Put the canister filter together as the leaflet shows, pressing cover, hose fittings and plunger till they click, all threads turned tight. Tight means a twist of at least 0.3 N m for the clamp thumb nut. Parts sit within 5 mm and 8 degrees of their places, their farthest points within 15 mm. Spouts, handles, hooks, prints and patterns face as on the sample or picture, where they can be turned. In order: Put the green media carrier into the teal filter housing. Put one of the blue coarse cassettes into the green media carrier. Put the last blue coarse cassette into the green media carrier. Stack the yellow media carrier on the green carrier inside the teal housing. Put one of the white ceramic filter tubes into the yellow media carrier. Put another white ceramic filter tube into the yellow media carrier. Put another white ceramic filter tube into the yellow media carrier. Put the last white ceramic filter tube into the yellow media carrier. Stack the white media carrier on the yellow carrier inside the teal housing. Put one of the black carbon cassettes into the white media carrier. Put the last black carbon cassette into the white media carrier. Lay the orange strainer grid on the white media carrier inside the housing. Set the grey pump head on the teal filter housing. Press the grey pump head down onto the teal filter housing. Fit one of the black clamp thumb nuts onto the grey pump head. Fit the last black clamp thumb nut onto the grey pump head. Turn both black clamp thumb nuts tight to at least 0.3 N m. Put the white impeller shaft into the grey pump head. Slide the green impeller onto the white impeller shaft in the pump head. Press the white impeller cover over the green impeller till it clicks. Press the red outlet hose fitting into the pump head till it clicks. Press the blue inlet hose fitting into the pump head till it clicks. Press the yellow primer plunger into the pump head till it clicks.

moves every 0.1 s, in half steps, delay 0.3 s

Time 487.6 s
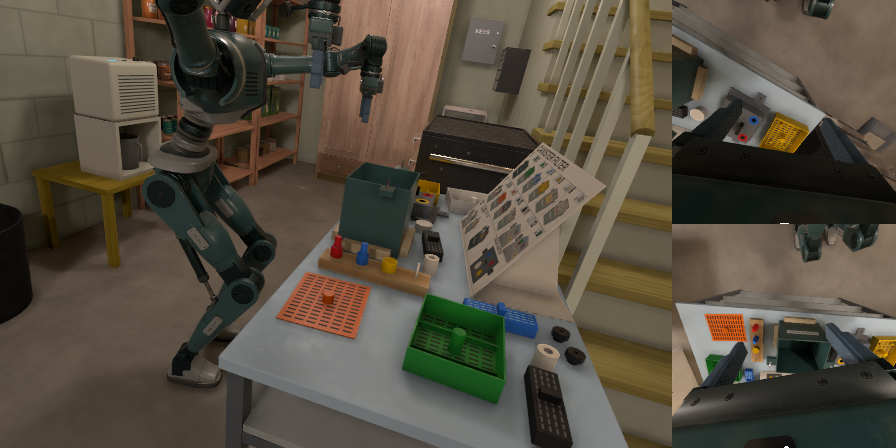C523 R485516481499600500500500600110e423479444 L523544577500600501501499600110e491507643

hold
B500499500
B501496502
B501492503
B502488505
B502484506
B503481508
B503478509
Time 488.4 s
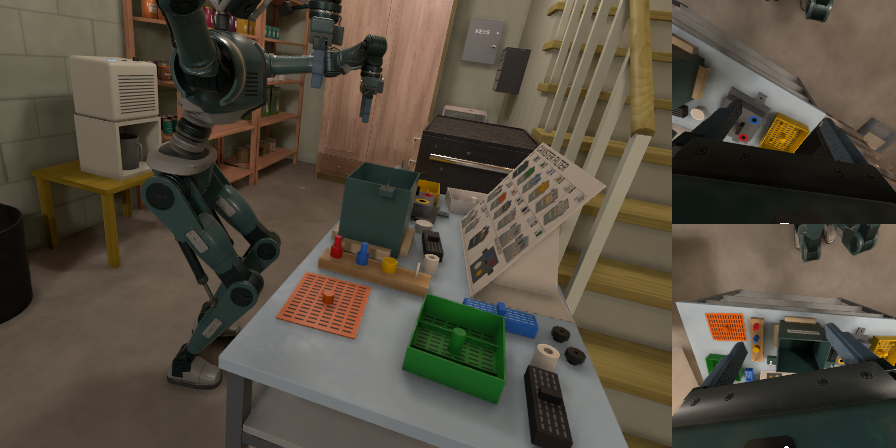C523 R486516480500600499499501600110e424479442 L523544577500600500500500600110e491507642

B504475510
B505472511
B505469512
B505467513
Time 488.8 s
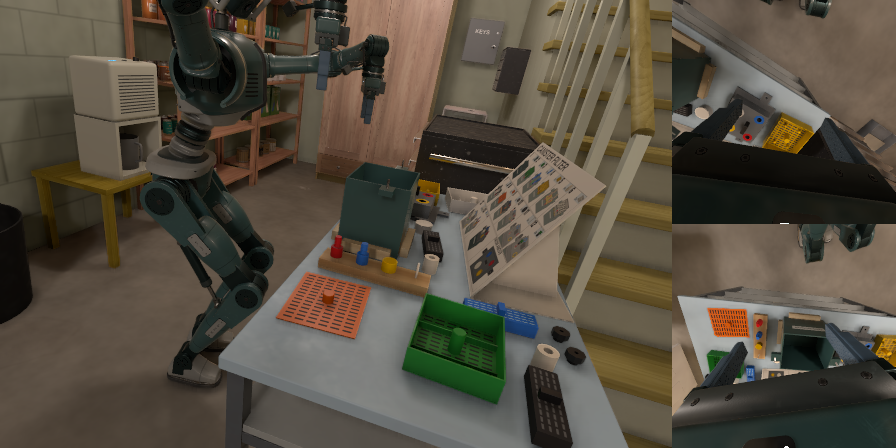C523 R489516475500600500497500600110e428479435 L524544572500600501498499600110e490507636

B505465514
B506464515
B506463515
B506462515
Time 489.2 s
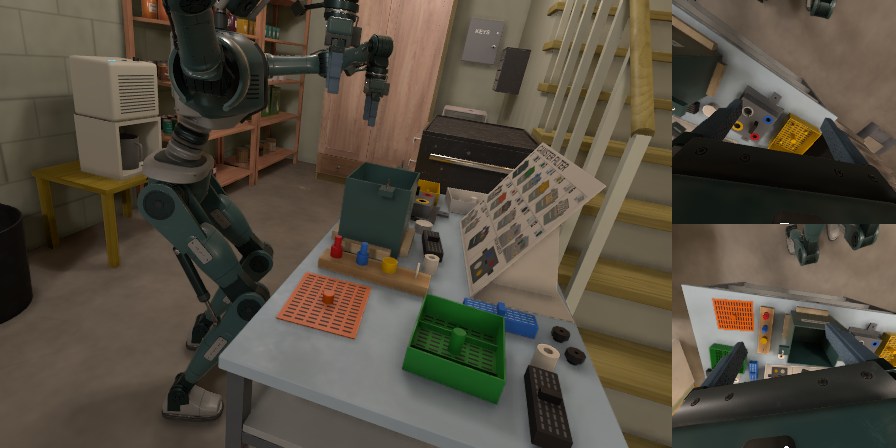C523 R495516463500600500493500600110e435479422 L527544562500600501494499600110e490507625

B506462515
B506463515
B506463515
B506464514
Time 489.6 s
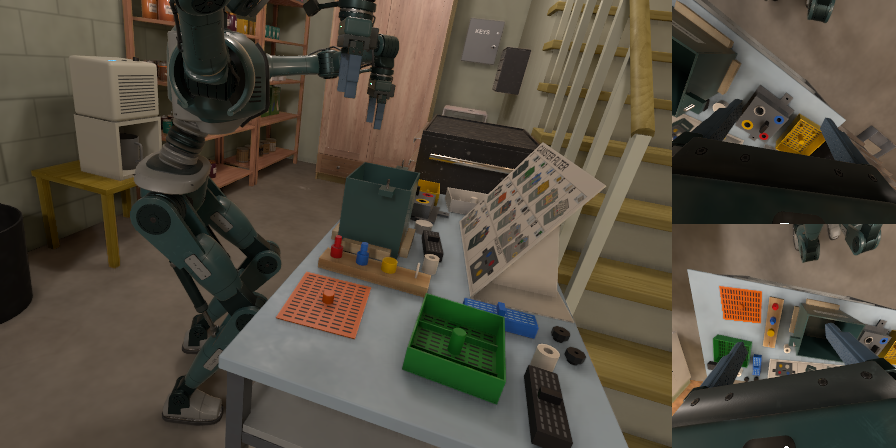C523 R502516451500600499489500599110e444479408 L529544551500600501490499599110e490507613

B506465513
B505467513
B505469513
B504472512
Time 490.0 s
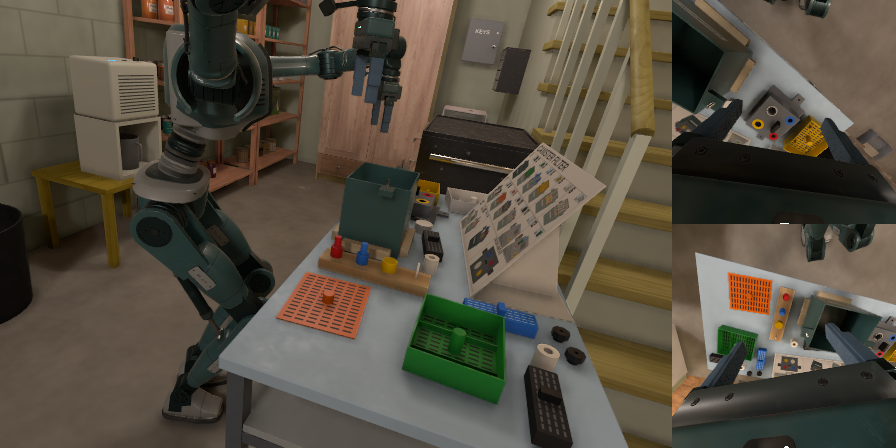C523 R510516440500600500484500599110e454479393 L533544541500600501485499599110e491507600

B504475510
B504478509
B503481507
B502484506
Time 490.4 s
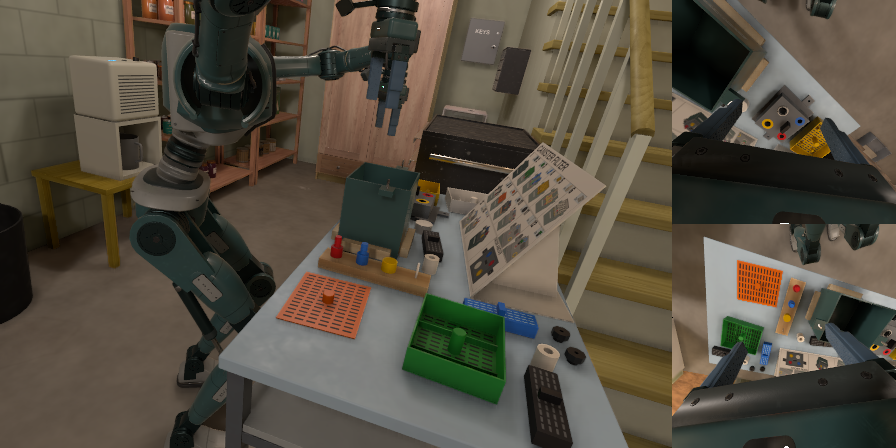C523 R518516430500600500481500598110e463479382 L536544532500600501481499598110e492507590

B502488505
B501492503
B501496502
hold
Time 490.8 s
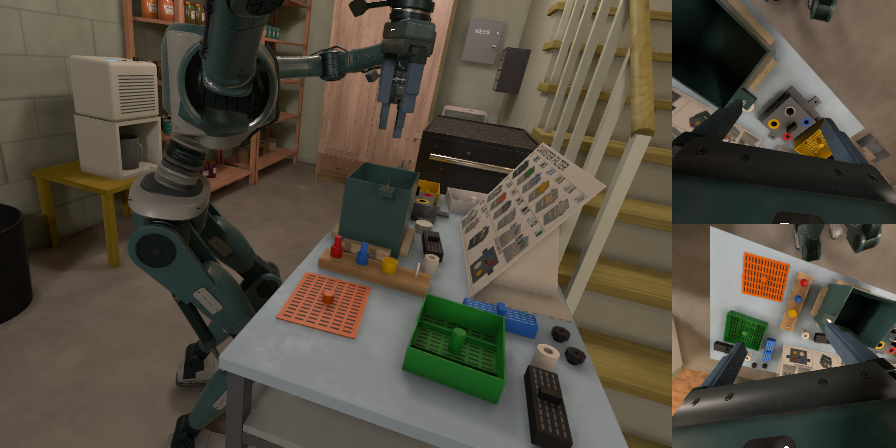C523 R522516424500600500478500598110e469479375 L538544526500600501479499598110e493507583

hold
hold
hold
hold
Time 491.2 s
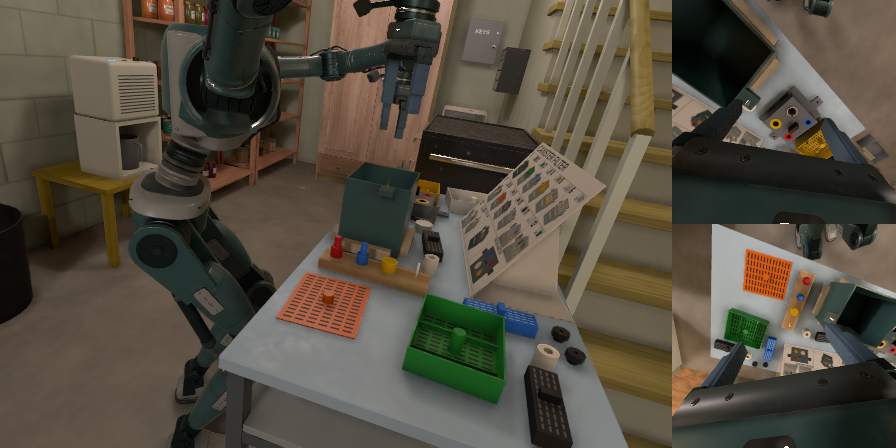C523 R524516423500600500478500597110e471479373 L539544525500600501478499598110e493507582

hold
R499500496500502500500
R501500490503506499500
R501502485504508499500e490508492
R500502483504510499500e486506493
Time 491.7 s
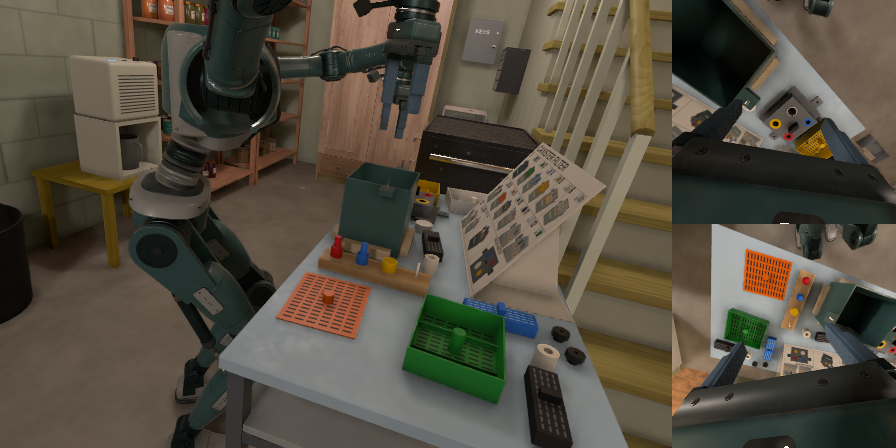C523 R524516423500600499478500597110e471479373 L539544525500600501478499598110e493507582

R501502479504512499500e484510490
R502504475506514500500e486516487
R501506473509516499500e484522484
R502508471509518499500e481524483
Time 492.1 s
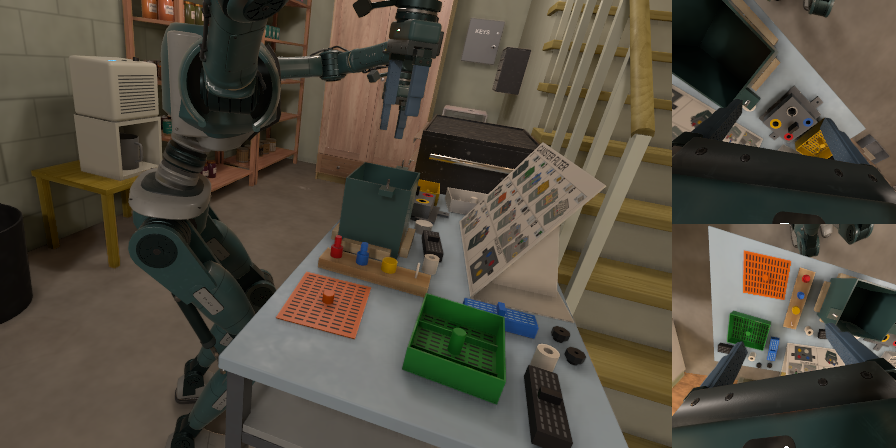C523 R524517419500600502484498599110e469481371 L539544525500600501478499598110e493507582

R502512469508518501500e483526483
R502514469510520501500e483528483
R502518471512520502500e483534483
R503520473514520503500e487540483
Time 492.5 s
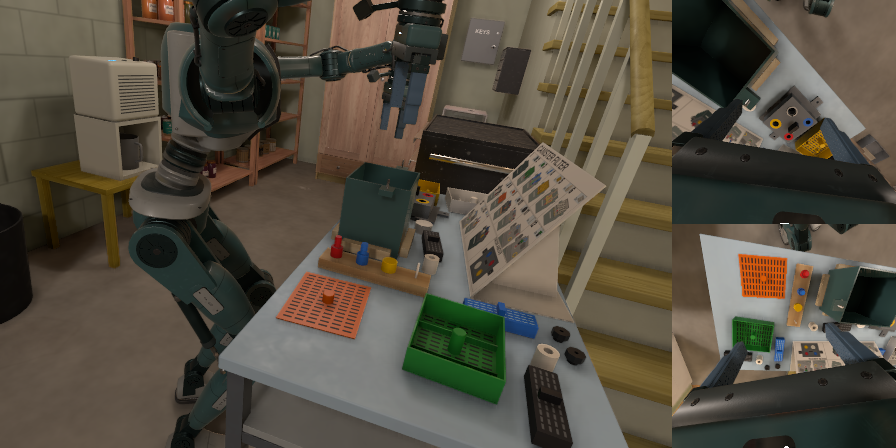C523 R524518413501600509497491600110e465486368 L539544525500600501478499598110e493507582

R504524476514520503500e489542483
R505528480514518503500e492540487
R507530486515516505500e498542489
R511530491515516505500e503544491
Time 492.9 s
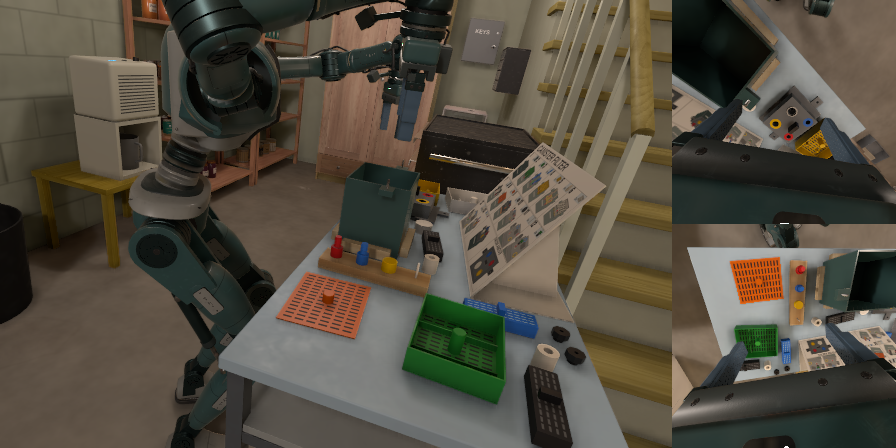C523 R525522407502598519512481597110e462493364 L539544525500600501478499598110e493507582

R513532498514514507500e509544493
R515534505514512507500e518544496
R517534512512510508500e524544498
R519532519510508508500e530540500
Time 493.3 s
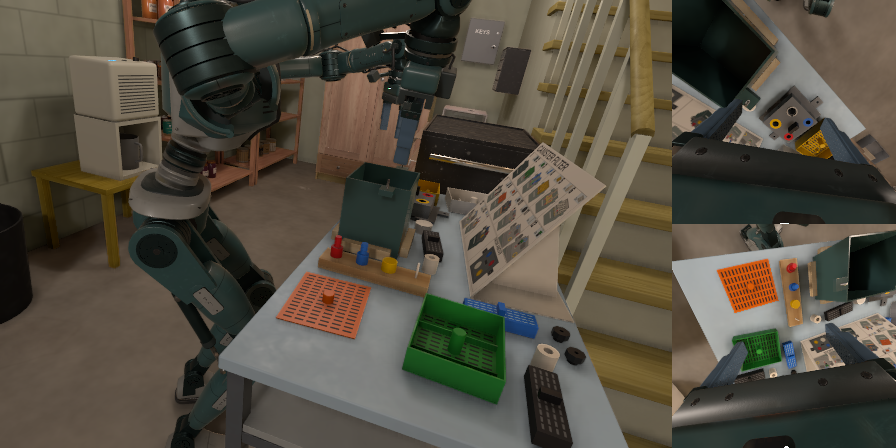C523 R527529405502595530525471592110e461503361 L539544525500600501478499598110e493507582

R521528526508506507500e533534503
R522524529506504508500
R522522533506502508500
R524520536502500507500e542516513 Le498500499
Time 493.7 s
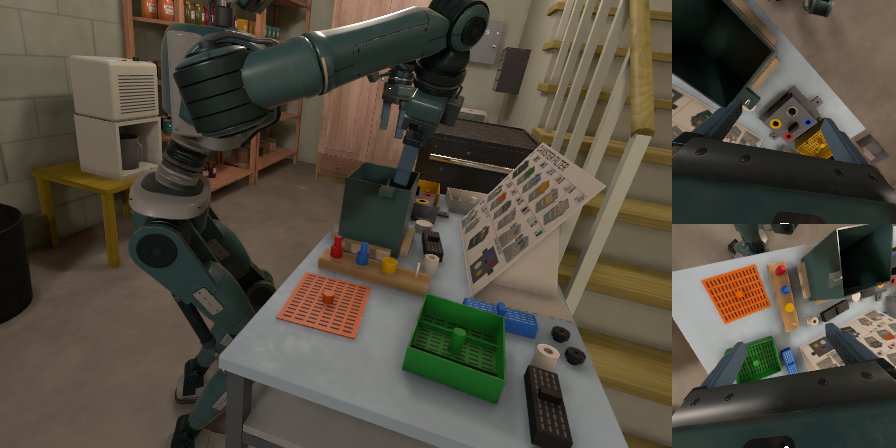C523 R531536408498592538534464587110e466512361 L539544525500600501478499598110e493507582

R525514538498500506500e543504515 Le498500499
R525508538496500505500e543496517 Le501500498
R524506536492500504500e542492519 Le501500498
R522502533490500503500e540486518 Le501500498
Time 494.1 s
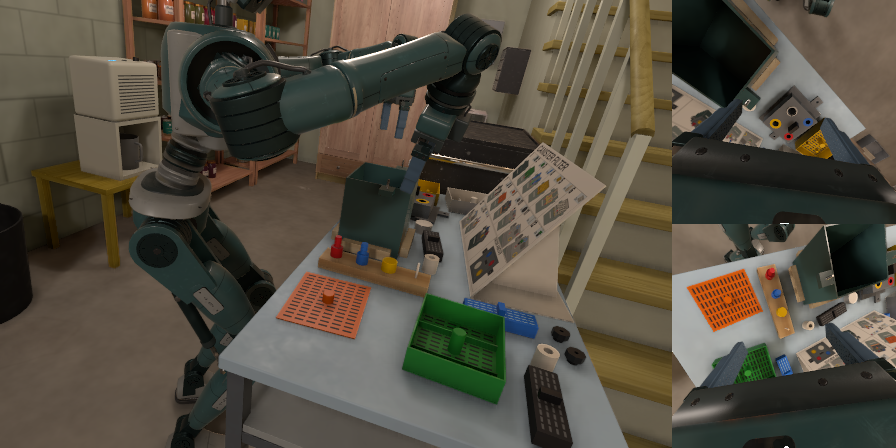C523 R536541415493591541537464586110e475518363 L539543525500600501478499598110e493507582

R521498531489502502500e535480521
R519496526487502502500e533476520
R518494521485502499500e528474518
R517490517484502499500e527468520
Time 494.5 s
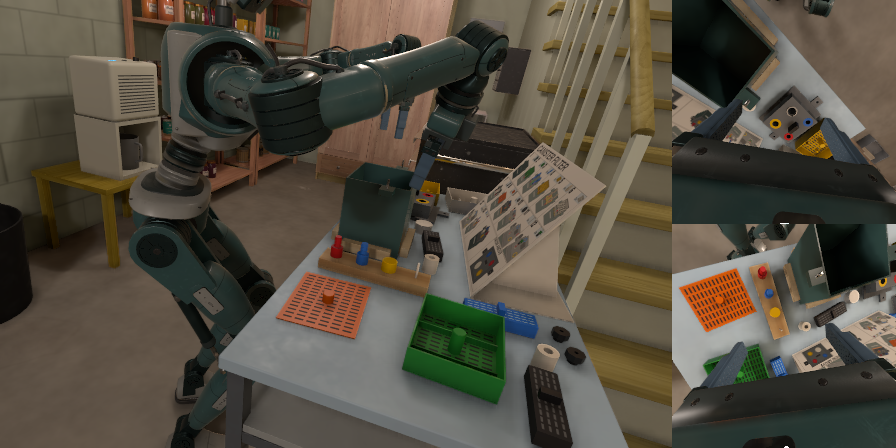C523 R540541422491593536538470588110e484516367 L539544525500600501478499598110e493507582

R517488512484504499500e521464518
R516486508484506497500e516464516
R514486503484506497500e512466515
R513484498484506497500e508468513
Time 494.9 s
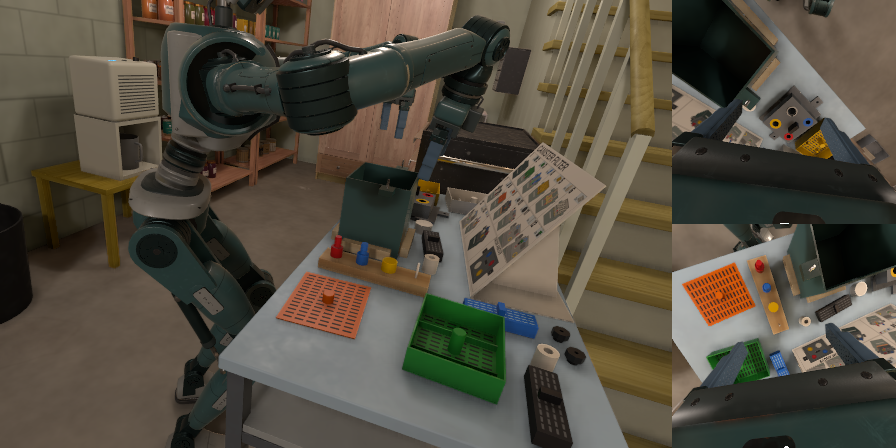C523 R545540427491597524539481590110e491510372 L539544525500600501478499598110e493507582

R512484496485506495500e506468513
R512484496487506495500e502468511
R511484493489508496500e500468511
R509486493489506496500e499476508
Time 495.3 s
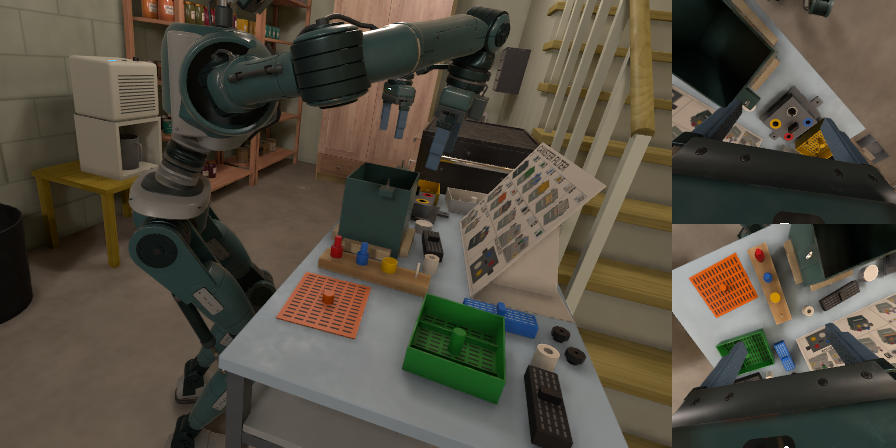C523 R548536428494599513543491590110e494502375 L539544525500600501478499598110e493507582

R505488491491504497500e500482506
R505490493492504497500e497486503
R504492495495504496500e497486503
R503494497497504497500
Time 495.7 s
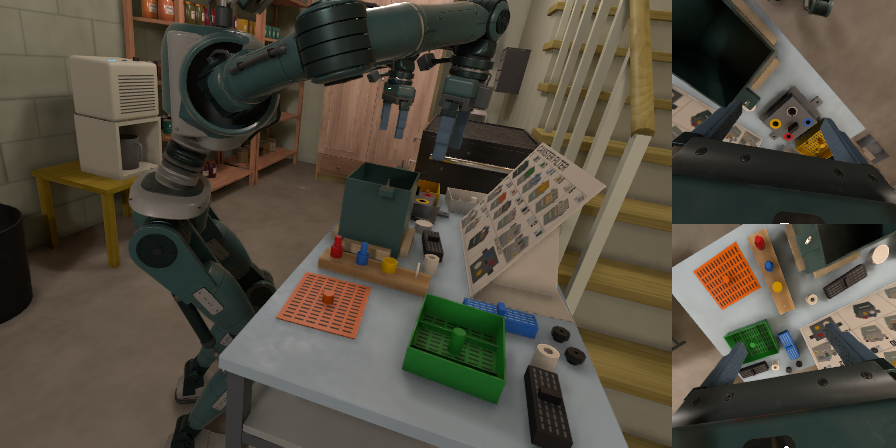C523 R550533426498600504547498588110e494496377 L539544525500600501478499598110e493507582

R501496498498502499500
hold
hold
R503516486500500500460 L488494515e486488521
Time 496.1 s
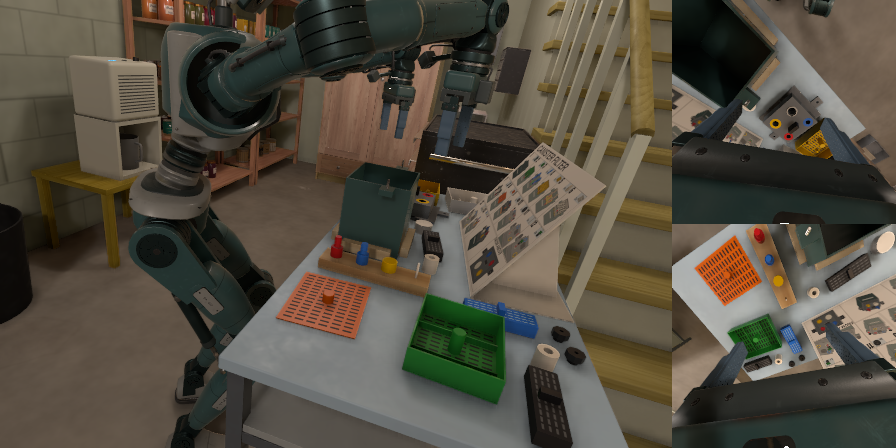C523 R551532425500600500550499587110e494493378 L539544525500600501478499598110e493507582

R505536472500502500460 L474490533498496499500e473474541
R509560456502508501460 L458484553499490497500
R513576445502516501460 L447484568498486495500
R515584439504522501460 L441482577496482494500
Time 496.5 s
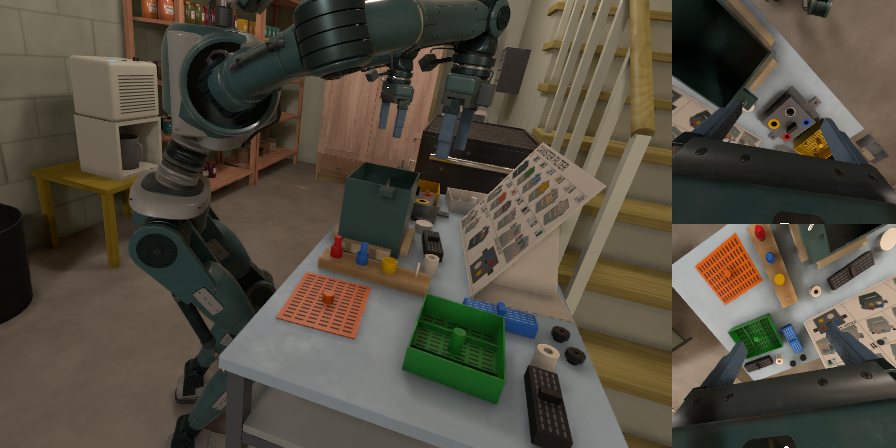C523 R551534423500600500550500586106e494494378 L537543527500600500478500598110e492506583

R512584441503524503460 L439484578494480494500
R512584441503528503460 L439484578494476494500
R511584443505532504468e486526487 L439484578493472491500
R512584441505534504500e489524490 L441484577493472491500
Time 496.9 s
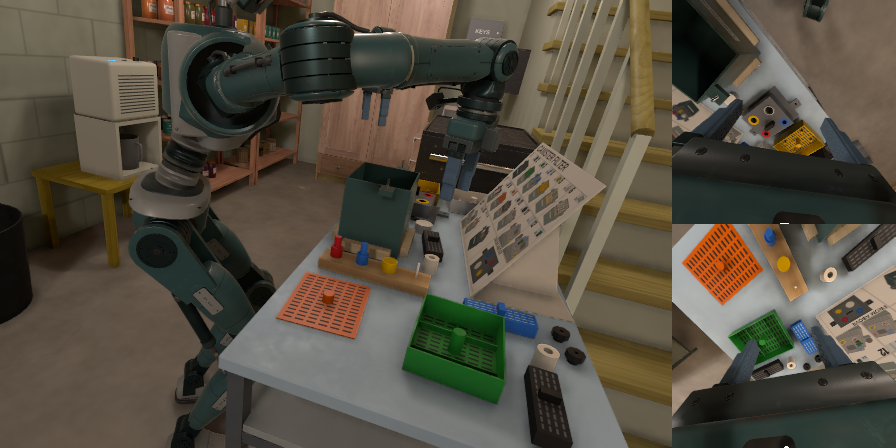C523 R554551411499600503561499579070e490502373 L526539542505600498467503594110e481504599

R512582441505534504500e494524494 L440484576492472493500
R510582440503532503500e498526495 L439482578491474495500
R506580439503530503500 L439482578493478495500
R505578438503524503500 L441482573495482496500
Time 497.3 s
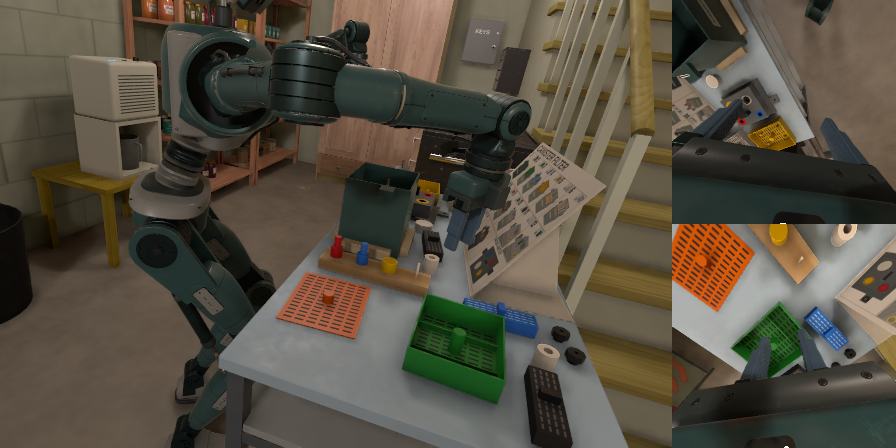C523 R557569398496600507578498562034e488508370 L513536559513599494449512585110e461506615

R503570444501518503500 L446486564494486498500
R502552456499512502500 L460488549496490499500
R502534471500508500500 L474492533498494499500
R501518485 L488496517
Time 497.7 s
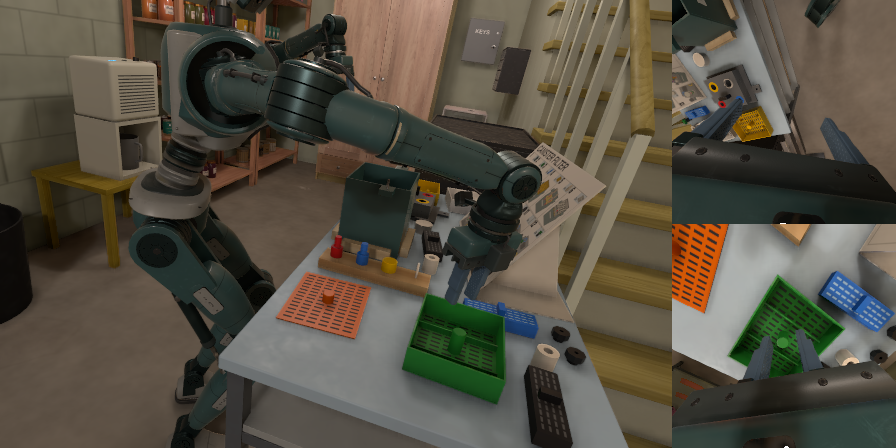C523 R558587385495599511589500545034e488513370 L499532576518598490437519575110e439509624

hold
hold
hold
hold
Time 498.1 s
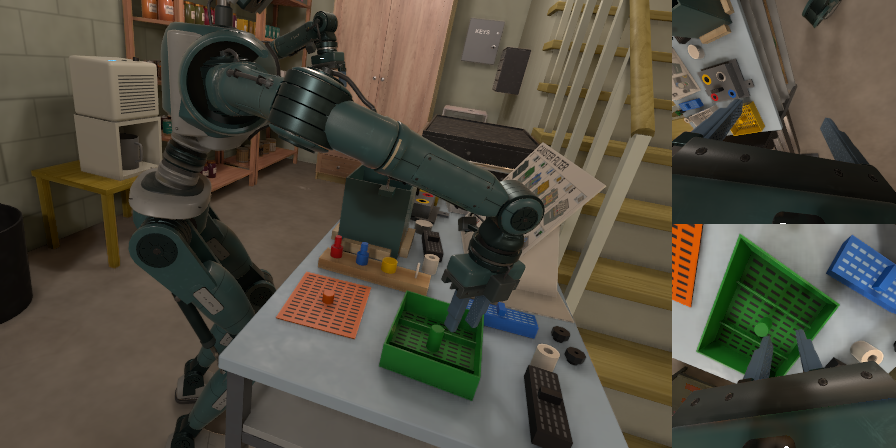C523 R558593380495599511592500540034e489515370 L494531582519598489434521573110e428511625

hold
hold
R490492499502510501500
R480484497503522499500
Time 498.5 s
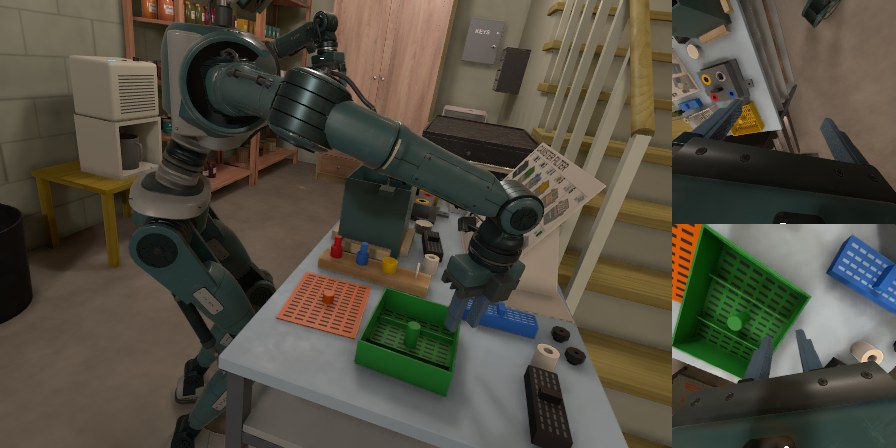C523 R558593380495599511592500540034e489515370 L494531582519598490434520573110e428511625

R469482498505536498500 L498500499
R461484497507550498500
R460490499509556499500
R461498503511556500500
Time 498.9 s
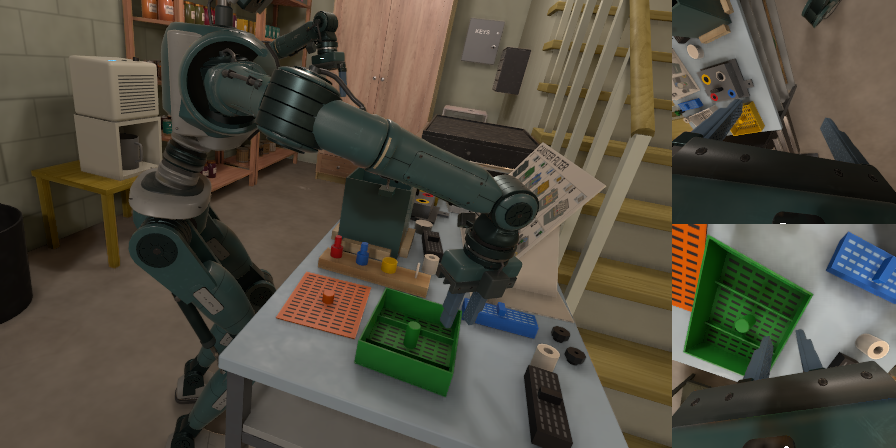C523 R555591379497599513596499529034e486516368 L494531582519598490434520573110e428511625

R461508508513554500500
R463514508510548501500
R468514508508536503500
R476512509506522502500
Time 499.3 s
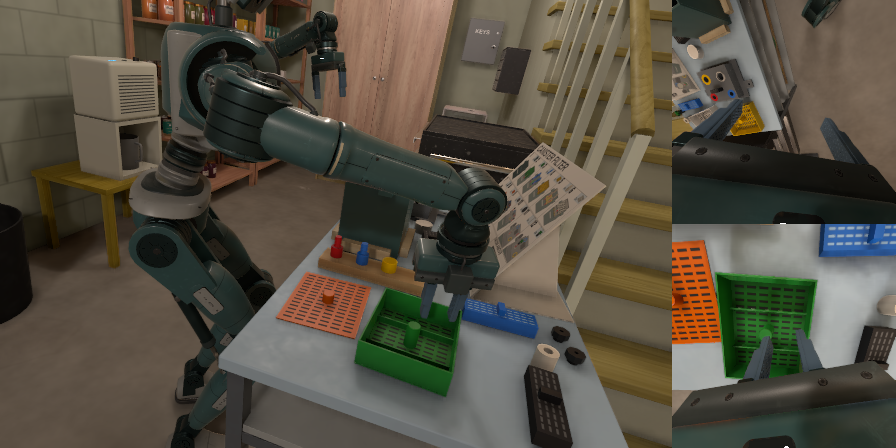C523 R546589380505598519599498488034e472519362 L494531582519598489434520573110e428511625

R488508504504510499500
hold
R500500500500500500500
hold
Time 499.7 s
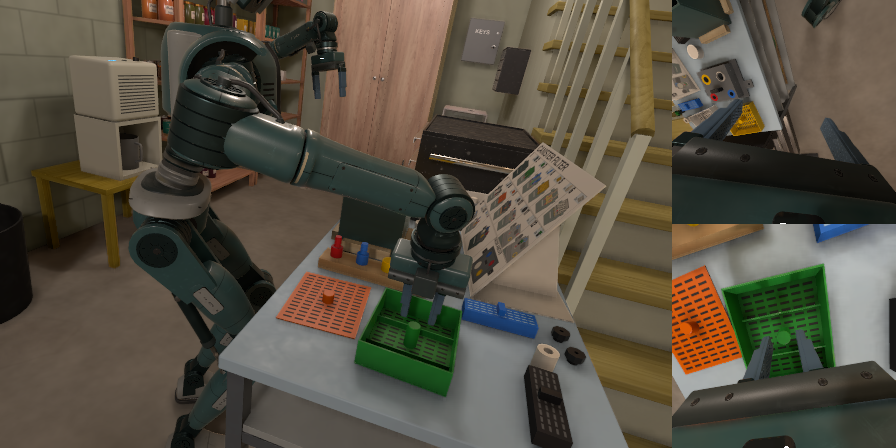C523 R540592382509597523594500465034e463521360 L494531582519598489434520573110e428511625

hold
R500512500
R500522500
R500526500
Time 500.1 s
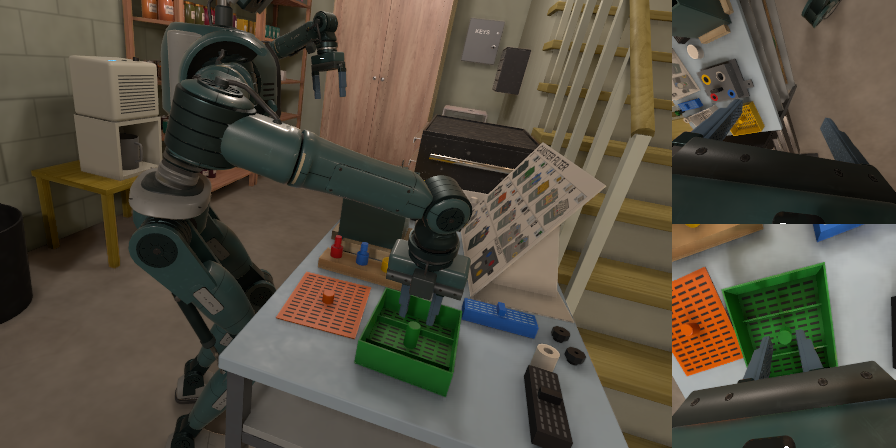C523 R540592381509597523593500464034e463521360 L494531582519598490434520573110e428511625

R500526500
R500522500
R500518500
R500510500
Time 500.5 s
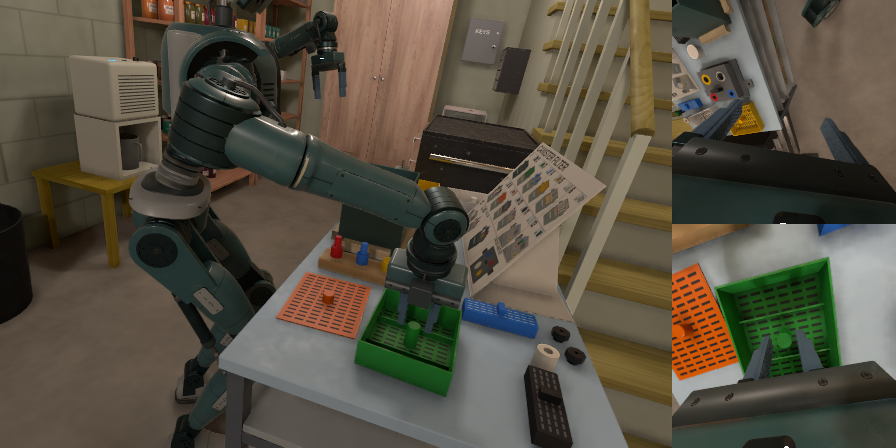C523 R540597382509597523594500465034e464521360 L494531582519598490434520573110e428511625

hold
hold
R500500500499500502479
hold
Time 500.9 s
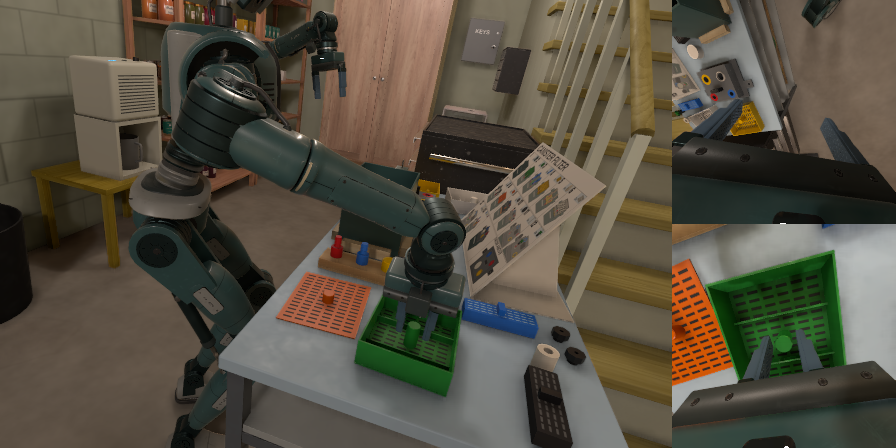C523 R540600382509597523594500465034e465521361 L494531582519598490434520573110e428511625

R500500500500500500500
hold
hold
hold
hold
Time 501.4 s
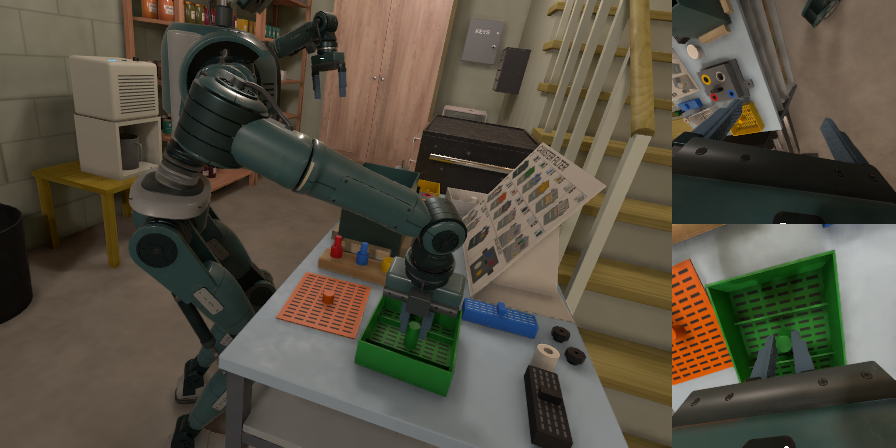C523 R540600382508597523594500465021e466521361 L494531582519598490434520573110e428511625

hold
R500482500
R500462500
R501436504
R500416513
R496406524e484508499
R495406539500498500500e494508500
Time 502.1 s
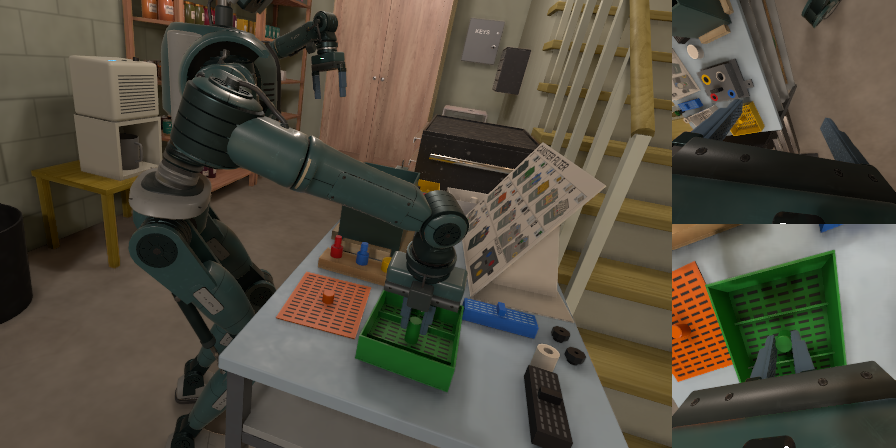C523 R540596381509597523594500465021e464521360 L494531582519598490434520573110e428511625

R494410555
R492418567
R490428577
R490436583502498501500
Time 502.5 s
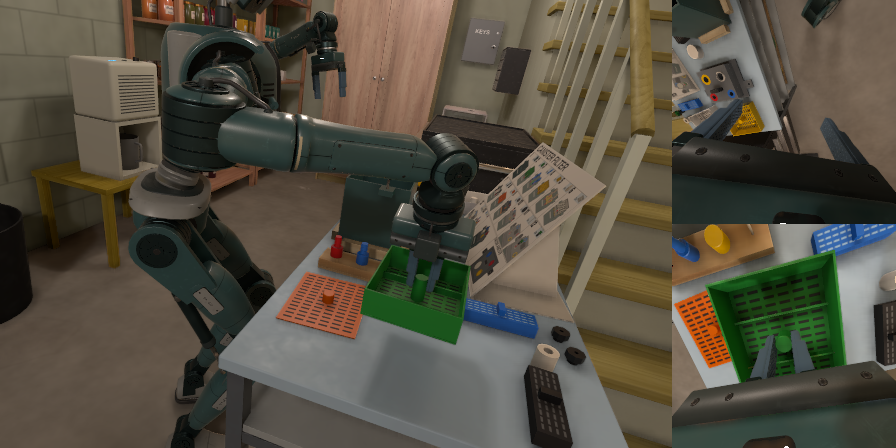C523 R539577387509597523594500465021e461522360 L494531582519598490434520573110e428511625

R490444590502496501500
R489448593
R488454595500498500500
R487458597500498500500
